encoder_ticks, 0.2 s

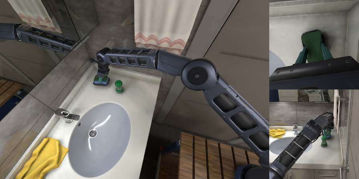R joints -55 67 33 47 -22 55 -26, 508 904 907, -7 33 -94, 98 19 0, 45. Camera 50 505 1553, 55 16 -82, 29 -96 0
1420,2808,2421,2582,1793,2670,1757,45

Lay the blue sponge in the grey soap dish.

1420,2814,2419,2588,1792,2657,1758,82
